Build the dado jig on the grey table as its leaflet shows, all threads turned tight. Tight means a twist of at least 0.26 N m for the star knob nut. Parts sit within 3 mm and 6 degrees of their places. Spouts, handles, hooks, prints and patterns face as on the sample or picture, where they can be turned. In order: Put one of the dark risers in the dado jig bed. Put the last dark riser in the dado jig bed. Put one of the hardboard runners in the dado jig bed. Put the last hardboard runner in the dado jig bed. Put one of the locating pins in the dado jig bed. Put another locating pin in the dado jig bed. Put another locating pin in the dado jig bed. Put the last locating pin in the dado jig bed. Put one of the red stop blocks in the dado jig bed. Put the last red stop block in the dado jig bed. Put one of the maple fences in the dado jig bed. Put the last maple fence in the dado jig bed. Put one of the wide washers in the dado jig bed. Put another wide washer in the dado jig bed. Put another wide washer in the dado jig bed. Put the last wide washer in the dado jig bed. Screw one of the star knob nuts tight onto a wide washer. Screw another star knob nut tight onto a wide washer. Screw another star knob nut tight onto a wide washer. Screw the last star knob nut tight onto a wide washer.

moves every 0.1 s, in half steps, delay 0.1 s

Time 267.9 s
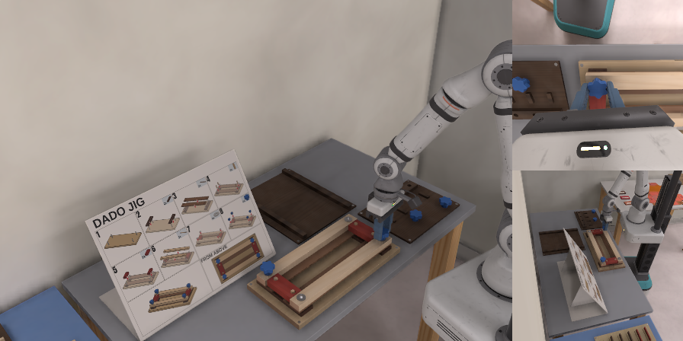C533 R576750550500600500425500434034e625617522

R502500498500614500500
R502500498500614498500
R502500498500614498500
R500500498500616500500
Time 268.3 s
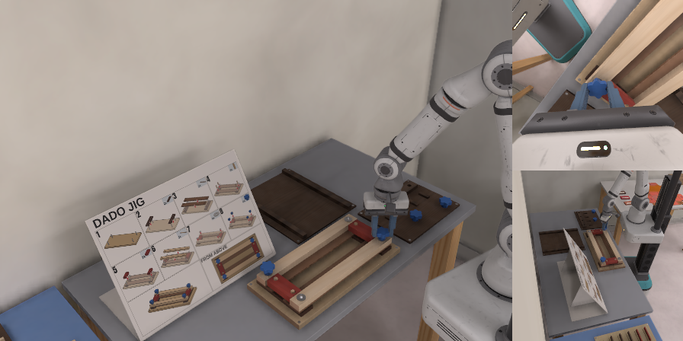C533 R577750550500600500401500512034e625617522

R500500498500616500500
R500500498500614500500
R500500498500614500500
R500500498500614500500
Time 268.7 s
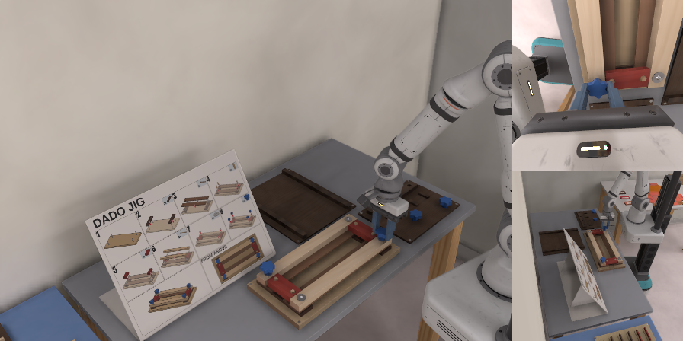C533 R577750550500600500434500575034e625617522

R500500498500612500500
R500500498500602500500
R498500500500586500500
R498500500500552500500
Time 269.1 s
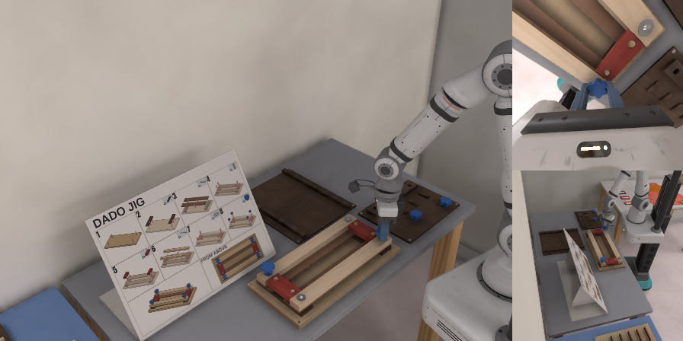C533 R577750550500600500516500599034e625617522

R498500500500520500500
hold
hold
R500500500500498500510
R500500500500490500500
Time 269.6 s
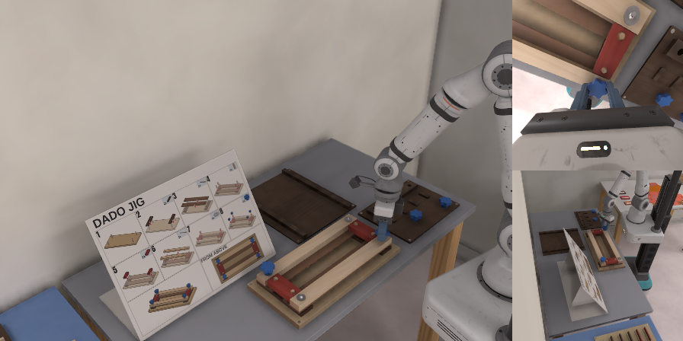C533 R577750550500600500531500595034e625617522

R500500500500462500500
R500500500500430500500
R500500500500406500500
R500500500500392500500
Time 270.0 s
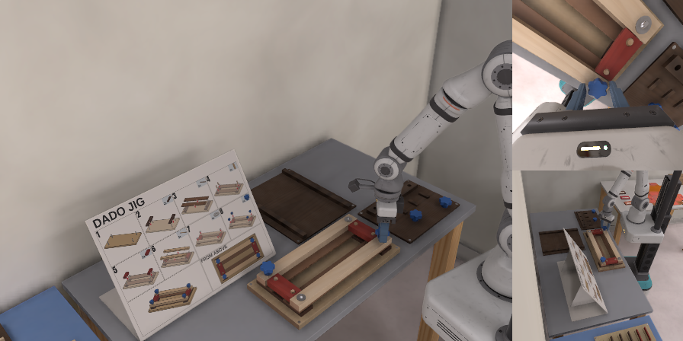C533 R577750550500600500505500600044e625617522

R500500500500386500500
R500500500500386500500
R500500500500386500500
R500498500500386500500
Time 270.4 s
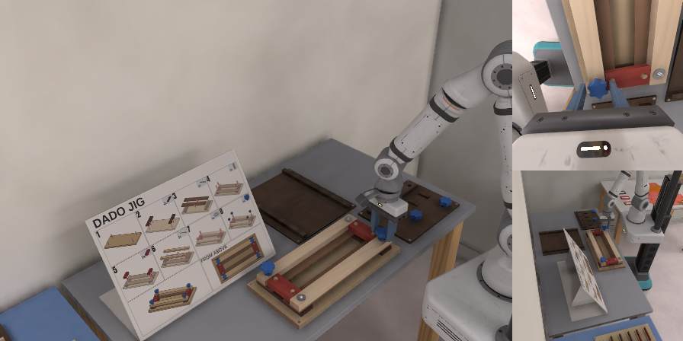C533 R577750550500600500432500573044e625617522

R500498500500386500500
R500500500500386500500
R500500500500386500500
R500500500500386500500
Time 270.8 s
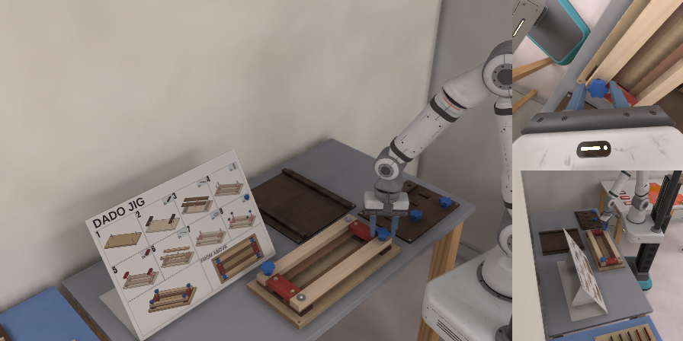C533 R577750550500600500400500498044e625617522

R500500500500386500500
R500500500500386498500
R500500500500386498500
R500500500500386500500
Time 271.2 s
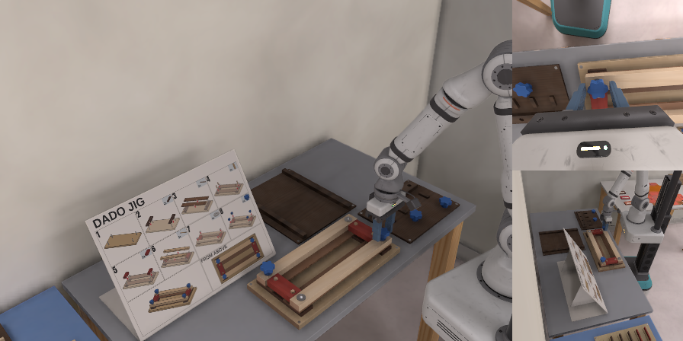C533 R577750550501600500434500425044e625617522

R500500500498386500500
R500498500500386500500
R500500500500386500500
R500500500500386500500
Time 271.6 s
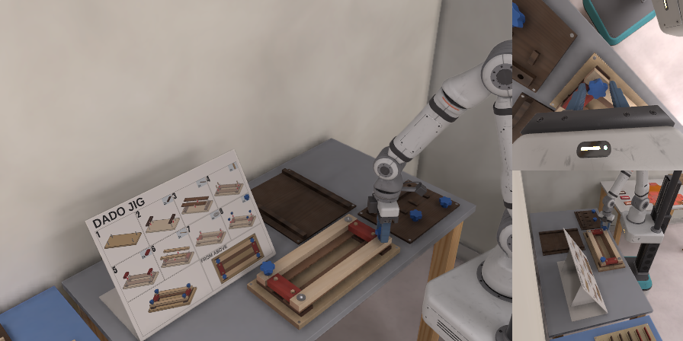C533 R577750550501600500512500401044e625618522

R500500500500386500500
R500500500500386500500
R500500500500386500500
R500498500500388500500
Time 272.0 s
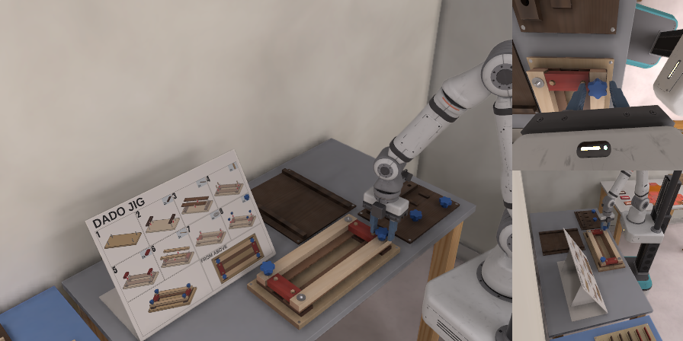C533 R577750549501600500581499442044e625618522

R500498500500398500500
R500500500500414500500
R500500500500448500500
R500500500500480500500
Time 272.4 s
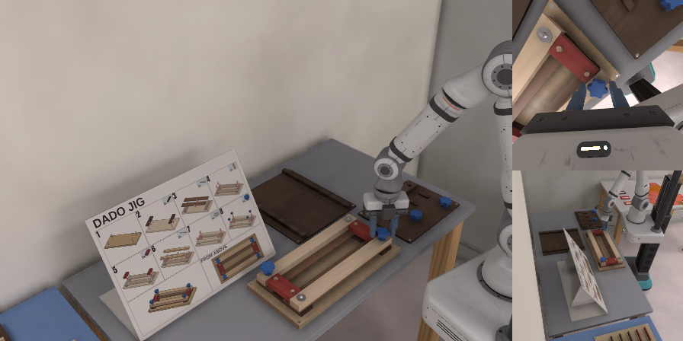C533 R577750550501600500599499512044e625618522

hold
hold
R500500500500502500487
R500500500500510500500
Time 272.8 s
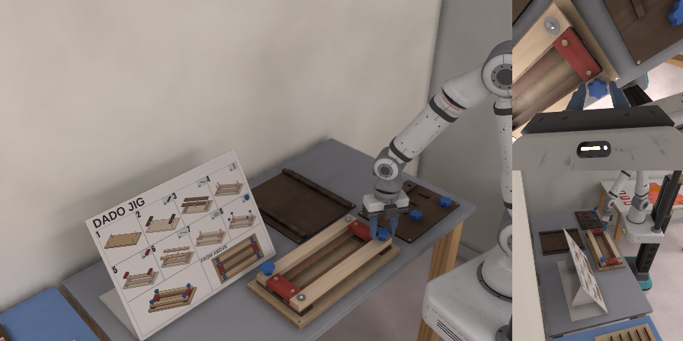C533 R577750550501600500598499520044e625618522

R500500500500538500500
R500500500500570500500
R500500500500594500500
R500500500500606500500
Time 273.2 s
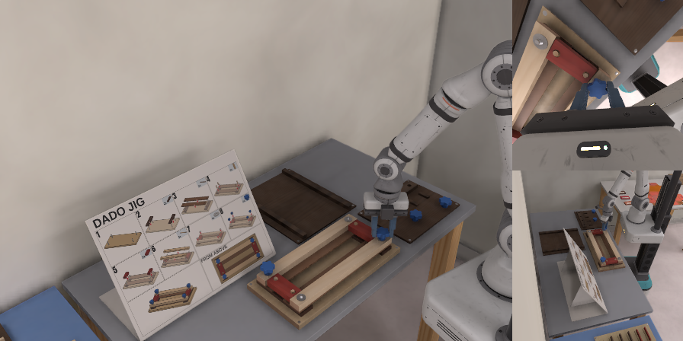C533 R577750549501600500599499485034e625618522

R500500500500612500500
R500500500500614500500
R500500500500616500500
R500500500500616500500
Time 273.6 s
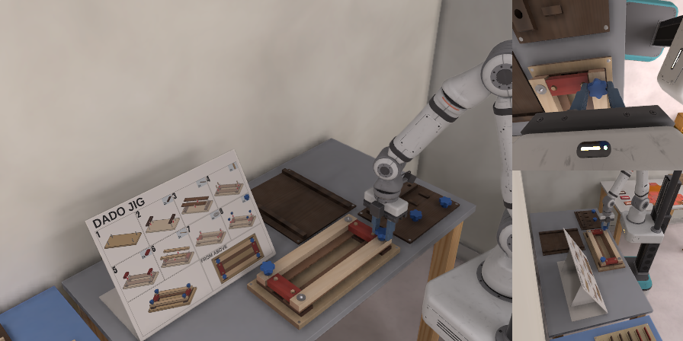C533 R577750550501600500557499418034e625618522

R500500500500614500500
R502500500500614500500
R502500500500614500500
R502500500500614500500
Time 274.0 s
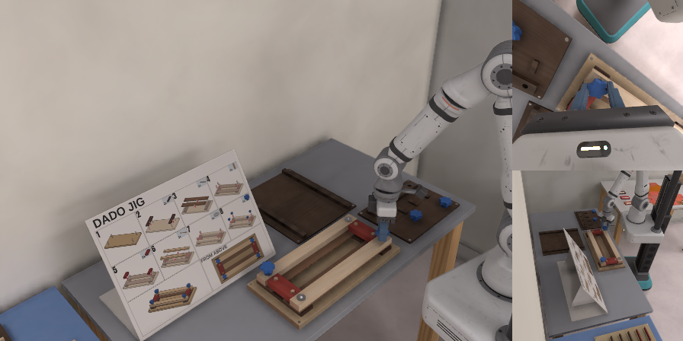C533 R577750550500600500487500401034e625618522

R502500500500614498500
R502500500500614498500
R502500500500614498500
R502500500500614498500
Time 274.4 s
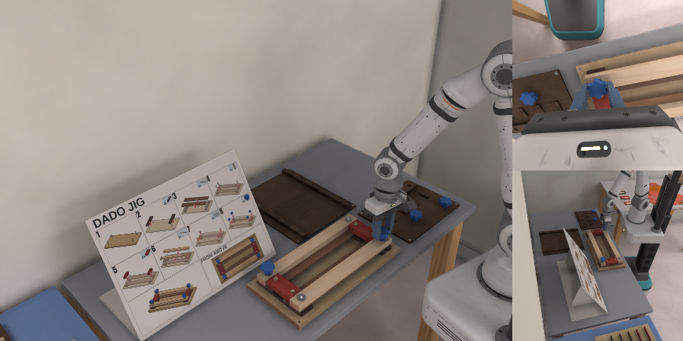C533 R577750550500600500412500452034e625618523

R502500500500614498500
R502500500500614498500
R500500500500614498500
R500500500500614498500
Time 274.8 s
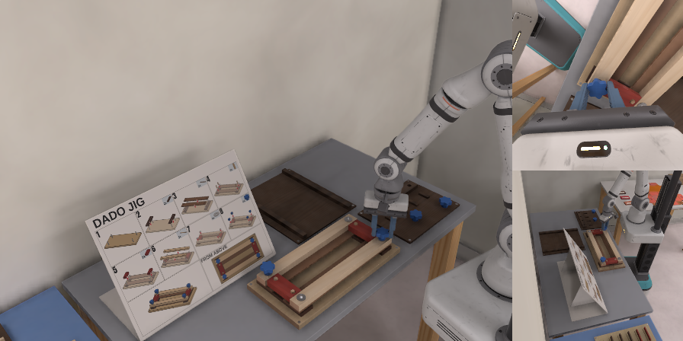C533 R577750550500600500405500532034e625618522

R500500500500614498500
R500500498500616500500
R500500500500616500500
R500500500500612500500
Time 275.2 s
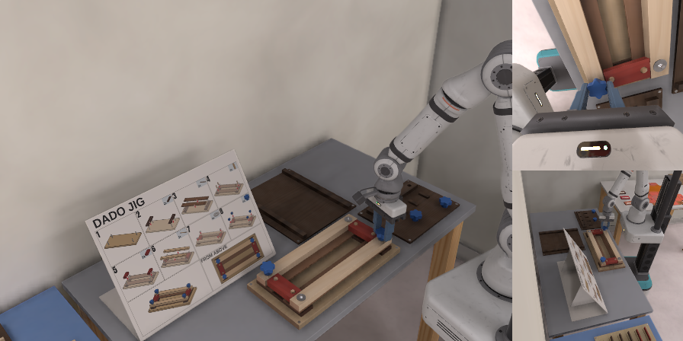C533 R577750550501600500461500592034e625618522

R500500500500602500500
R500500500500588500500
R500500500500552500500
R500500500500520500500
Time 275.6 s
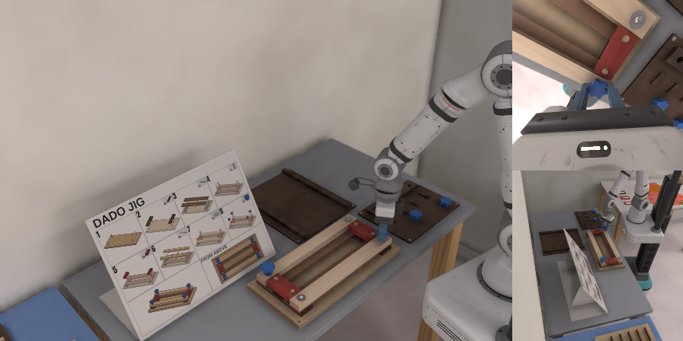C533 R577750550501600500528500596034e625618522

hold
hold
R500500500500498500510
R500500500500490500500
R500500500500460500500
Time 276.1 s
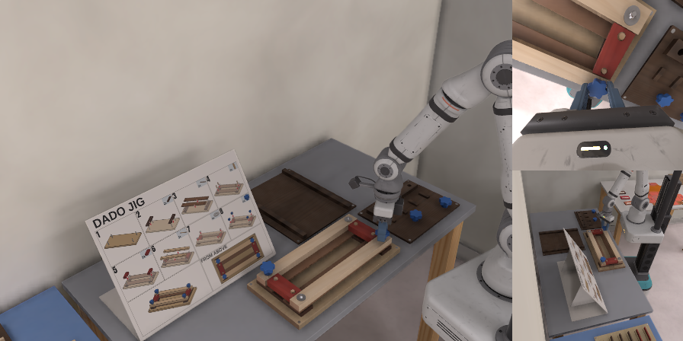C533 R577750550501600500531500595034e625618522

R500500500500426500500
R500500500500402500500
R500500500500390500500
R500500500500386500500
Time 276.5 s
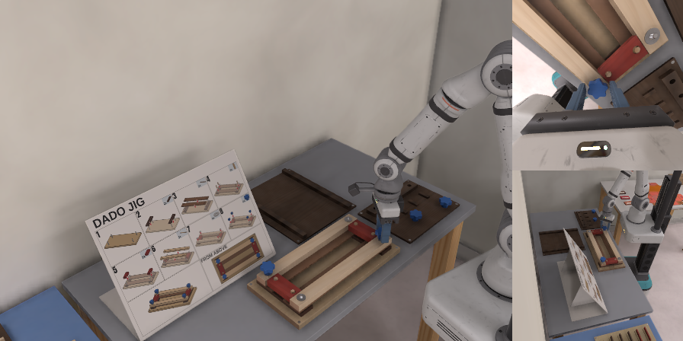C533 R577750550501600500485500599044e625618522

R500500500498386500500
R500500500498386500500
R500500500500386500500
R502498500500386500500
